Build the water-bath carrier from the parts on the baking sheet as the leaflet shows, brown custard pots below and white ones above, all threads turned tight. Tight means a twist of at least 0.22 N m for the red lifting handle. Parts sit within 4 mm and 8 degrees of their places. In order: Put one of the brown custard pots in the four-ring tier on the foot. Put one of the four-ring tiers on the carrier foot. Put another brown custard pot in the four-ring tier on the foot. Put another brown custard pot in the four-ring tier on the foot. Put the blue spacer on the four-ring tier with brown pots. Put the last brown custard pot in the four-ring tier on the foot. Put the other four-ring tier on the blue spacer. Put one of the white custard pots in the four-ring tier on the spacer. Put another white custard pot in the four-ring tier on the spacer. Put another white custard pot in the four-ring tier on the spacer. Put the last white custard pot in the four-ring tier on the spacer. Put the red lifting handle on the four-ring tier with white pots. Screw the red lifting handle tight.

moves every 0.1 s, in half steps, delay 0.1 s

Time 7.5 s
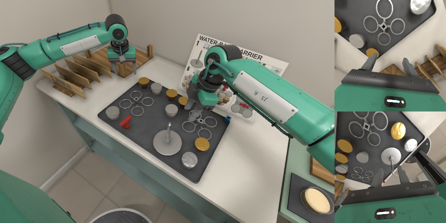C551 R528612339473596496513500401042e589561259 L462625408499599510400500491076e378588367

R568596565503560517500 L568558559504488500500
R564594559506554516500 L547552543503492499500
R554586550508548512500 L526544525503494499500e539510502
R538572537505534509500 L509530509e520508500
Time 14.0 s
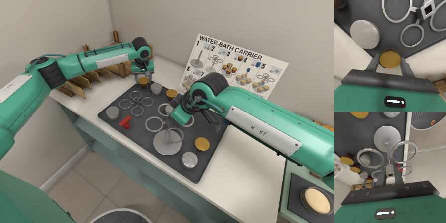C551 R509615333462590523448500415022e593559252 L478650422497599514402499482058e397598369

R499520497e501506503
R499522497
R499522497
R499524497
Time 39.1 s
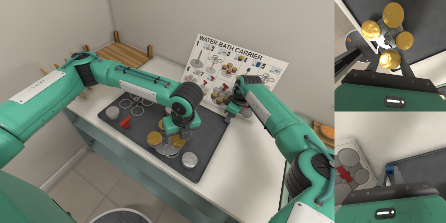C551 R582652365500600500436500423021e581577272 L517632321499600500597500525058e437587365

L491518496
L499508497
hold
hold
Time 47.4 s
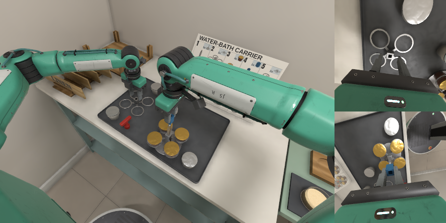C551 R509613333500600500443500418021e575545267 L471647390500600500582500443042e381591368

R502514495 L499524497
R502520496 L501528498
R501522498 L501524498
R499524497 L501516498
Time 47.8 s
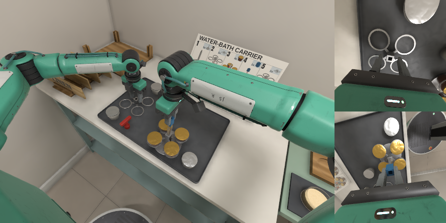C551 R510616333500600500443500418021e576545268 L471652390500600500582500443042e381593368

R500528496 L499506497
R500534496
R500550496
R500560496
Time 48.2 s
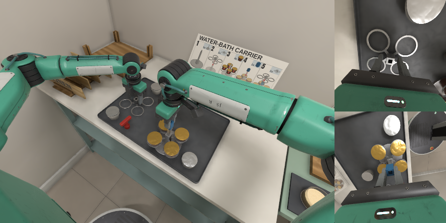C551 R510622333500600501443500418021e576549269 L471654390500600500582500443042e381594368

R502554496
R499536497 L501498498500500500471
R499518497
R499508497
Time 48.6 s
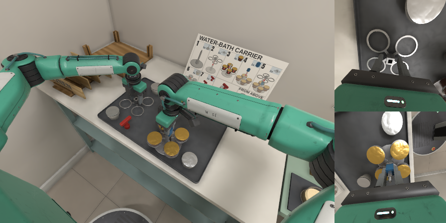C551 R510633333500600500443500418021e576554271 L471654390500600500582500443032e381594368

R502502496
hold
hold
R501498498
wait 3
R500500496500500500515
hold
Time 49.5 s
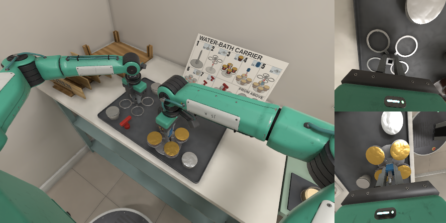C551 R510634333500600500443500418021e576555271 L471654390500600500582500443022e381594368

R502502496
R501500498
hold
hold
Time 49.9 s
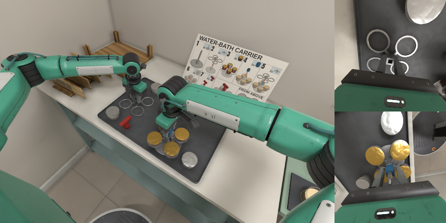C551 R510635333500600500443500418036e576555271 L471654390500600500582500443022e381594368

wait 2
R502486496 L500486496
R504472495500502500500 L501470494
R528464491500508500500 L507442488
R557466484500516500540 L514418478
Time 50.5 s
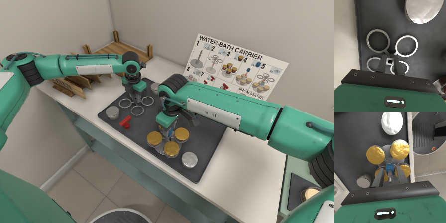C551 R510632333500600500443500418036e577554271 L471652390500600500582500443022e381593368

R595476483500528500500 L533402455
R618488491500538500500 L548398431
R625498514500546500500e538508453 L559404415499498502500e560460513
R618506539500550500500e517510481 L565416408e569460511
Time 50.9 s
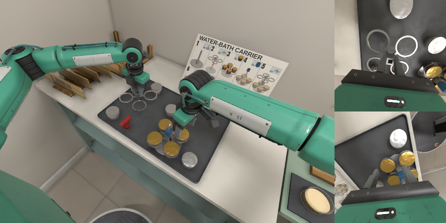C551 R528627331500600500428500430076e586552259 L477633381500600500582500443022e386587369

R597512571500550500500 L569428404e577464508
R574516596501548498500 L571436398
R545516607501542498500 L572444396500498500500
R523512606501536498500 L574452393e592456495
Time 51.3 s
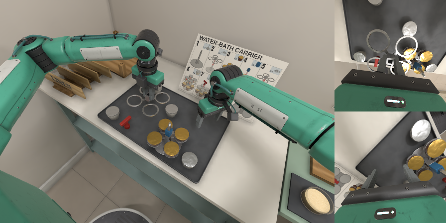C551 R549629345499600500408499460076e586556261 L492618361499600500583501444022e401579371

R509508585501526498500 L571466394498498499500e588446489
R502506555501516498500 L565478402e585462485
R497504527503508499500 L551500424e569488487
R496500509 L534518452500498500500e547510492
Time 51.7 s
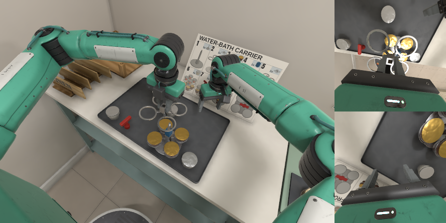C551 R553632363500600499402499480076e576561274 L507610340499600500584501445022e420570369

L515522476e523516497
L503516493e506514501
L498508499e497506501
hold
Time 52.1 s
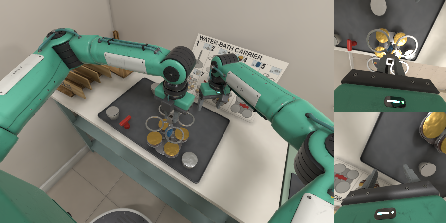C551 R553632365500600500402500481076e575561274 L511614334499600500584501446022e426571368

hold
hold
hold
hold
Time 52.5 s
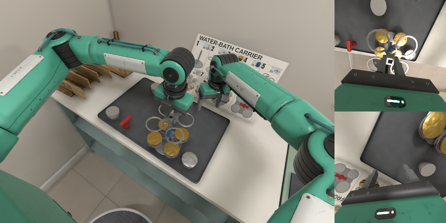C551 R553632365500600500402500481076e575561274 L511615334499600499584500446022e426571368

hold
hold
hold
R498498499 L496498498
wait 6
L500502500
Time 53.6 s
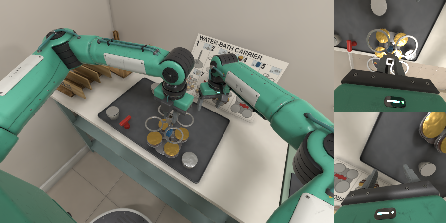C551 R552632365500600500402500481076e575561275 L511615334499600500584500446022e426571368

L500506500501500498500
L498512499
L499518497
L499522497
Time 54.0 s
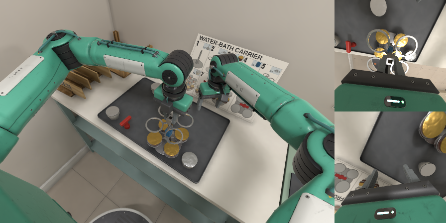C551 R552632365500600500402500481076e575561275 L511617334500600500584500446022e425572368

L499522497
L498522499
L499526497
L500530500
